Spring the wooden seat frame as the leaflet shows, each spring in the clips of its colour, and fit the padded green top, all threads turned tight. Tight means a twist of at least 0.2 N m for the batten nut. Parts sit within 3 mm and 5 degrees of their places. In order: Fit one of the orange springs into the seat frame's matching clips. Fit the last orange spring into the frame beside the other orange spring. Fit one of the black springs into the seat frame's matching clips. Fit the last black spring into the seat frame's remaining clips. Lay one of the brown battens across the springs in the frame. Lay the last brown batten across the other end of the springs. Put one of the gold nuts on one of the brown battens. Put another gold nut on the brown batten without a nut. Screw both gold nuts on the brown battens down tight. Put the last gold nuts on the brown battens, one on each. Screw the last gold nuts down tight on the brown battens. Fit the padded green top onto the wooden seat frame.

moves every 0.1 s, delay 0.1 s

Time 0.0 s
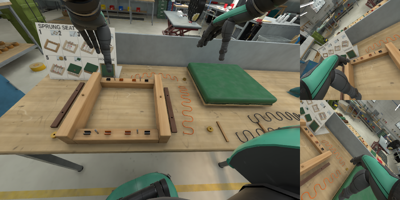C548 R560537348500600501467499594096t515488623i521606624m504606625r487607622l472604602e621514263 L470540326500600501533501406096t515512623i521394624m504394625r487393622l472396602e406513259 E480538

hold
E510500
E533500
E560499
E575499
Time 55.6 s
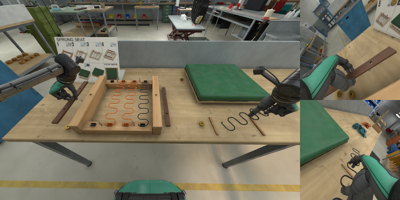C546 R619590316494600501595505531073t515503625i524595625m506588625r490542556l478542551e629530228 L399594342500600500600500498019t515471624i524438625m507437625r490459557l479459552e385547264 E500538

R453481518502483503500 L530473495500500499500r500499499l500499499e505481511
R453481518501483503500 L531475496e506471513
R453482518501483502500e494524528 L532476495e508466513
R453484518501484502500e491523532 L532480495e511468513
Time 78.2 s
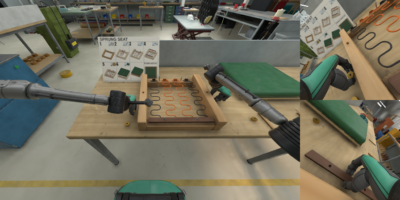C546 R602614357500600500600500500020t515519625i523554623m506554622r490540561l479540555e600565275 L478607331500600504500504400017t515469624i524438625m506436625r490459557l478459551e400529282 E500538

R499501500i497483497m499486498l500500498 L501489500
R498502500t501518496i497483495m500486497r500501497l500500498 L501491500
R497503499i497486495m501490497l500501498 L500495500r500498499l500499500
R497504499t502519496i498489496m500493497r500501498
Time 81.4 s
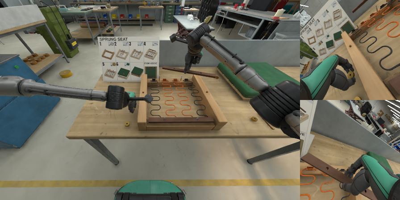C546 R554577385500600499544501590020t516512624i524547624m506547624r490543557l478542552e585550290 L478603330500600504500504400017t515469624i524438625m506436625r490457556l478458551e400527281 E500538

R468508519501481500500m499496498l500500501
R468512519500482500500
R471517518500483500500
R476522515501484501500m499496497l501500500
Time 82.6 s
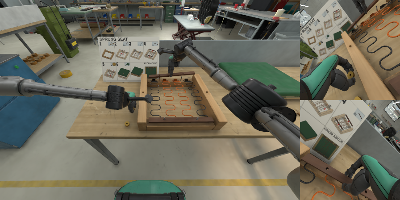C546 R535591398500600500500500600019t516512624i524546624m506546624r490543556l478542551e568551295 L478603330500600504500504400017t515470624i523438625m506437625r490457556l478458551e400527281 E500538

R500499499t500511499m500495497
Rt501512499i499498499
hold
hold
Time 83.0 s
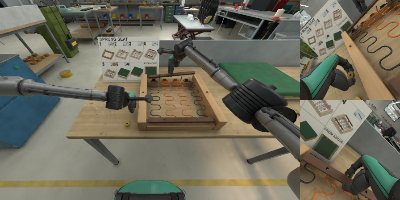C546 R535591397500600500500500600019t516512624i523546624m507546623r490543556l478542551e568551295 L478603330500600504500504400017t515470624i523438625m506437625r490457556l478458551e400527281 E500538

Rt500511499m499497498
Ri500499500
Rt500510499r500500501
R500500501499500501500m499496498l501500501
R501500504498500504500
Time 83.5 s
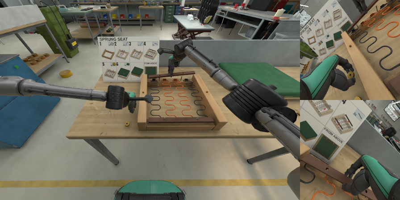C546 R535591397500600500500500600020t516512624i524547625m506547623r490543556l478542551e568551295 L478603330500600504500504400017t515470624i523438625m506437625r490457556l478458551e400527281 E500538

R502500505497499507500
R502500505497499508500t501511499i499497499m500495497
R501500503498500506500t501512499m500494497r500500499l500500499 L500500499
hold
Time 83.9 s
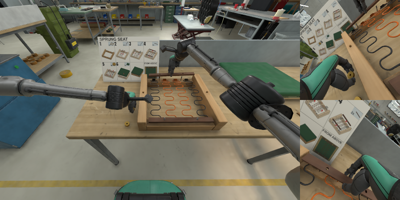C546 R535592399492600496499504600020t516512624i524547625m506547624r490543557l479542552e565549296 L478603330500600504500504400017t515470624i523438625m506437625r490457556l478458551e400527281 E500538

Rr500501499
Rt500511500m499496498
R501500500
Rt500510499i499498499m499497498
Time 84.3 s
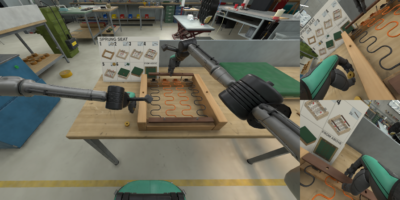C546 R535592399489599496499504600020t516512625i524547625m506547624r490543556l478542551e564549296 L478603330500600504500504400017t515470624i523438625m506437625r490457556l478458551e400527281 E500538

Rt500509499m500498499r500499501l500500501
R500504499500499499500t499507500i499499500m500499500r500499502l501499502
R499513499501499498500t499507500m500498499r500499503
R499517498501499498500m500497498l501499502
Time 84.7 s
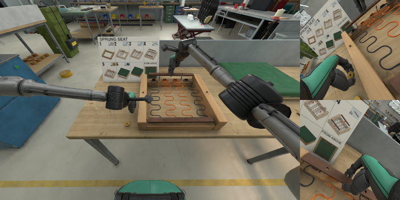C546 R535592399490599496499504600020t516512625i523547624m506547624r490542557l478541552e564549296 L478603330500600504500504400017t515470624i523438625m506437625r490457556l478458551e400527281 E500538

R500512498500499499500t500507499m500498498
R500505499m500498499 L500499500
R500502500m499497498
R500502501t500510499i499497499m499494497
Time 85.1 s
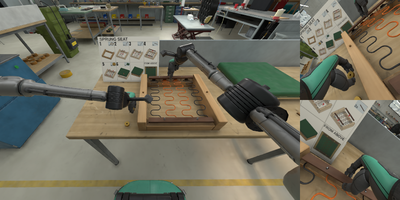C546 R535598399492600496498504600020t516513625i524548625m506548624r490542559l479540554e564552295 L478603330500600503500503400017t515470624i523438625m506437625r490457556l478458551e400527281 E500538

R500502501t501512499i499496498m499493496r500500499l500501499
R500502501t501514499i499495498m499493496r500501498l500501498
R500503500t500513499r500501497
R500504499i498495498l500501498
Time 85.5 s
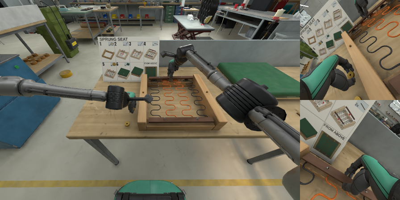C546 R535599399492600496498504600020t516513625i524548625m506547624r490543558l478541553e563552295 L478603330500600504500504400017t515470624i523438625m506437625r490457556l478458551e400527281 E500538

R500504499t501514498m500493496
Rr500500499
hold
Rt500513499
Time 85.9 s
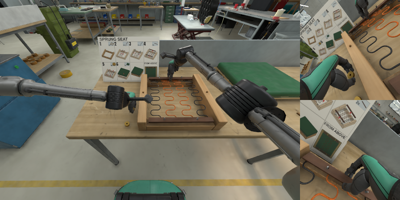C546 R535600399492600496498504600019t516513624i523548625m507547624r490543556l478542551e564552295 L478603330500600504500504400017t515470624i523438625m506437625r490457556l478458551e400527281 E500538

hold
hold
Rt498493499i500504501m501505501
Rt498492499m501504500
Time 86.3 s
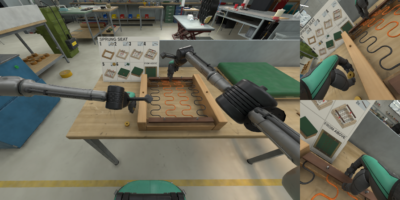C546 R535600399492600496498504600019t516512625i523547625m507547624r490543556l478542551e564552295 L478603330500600504500504400017t515470624i523438625m506437625r490457556l478458551e400527281 E500538

Rt498491499i500504501m501504500
R500500500t499496500i499504501m500505500
Rt499501500i499504501
Rt500506501i499504501m499505500
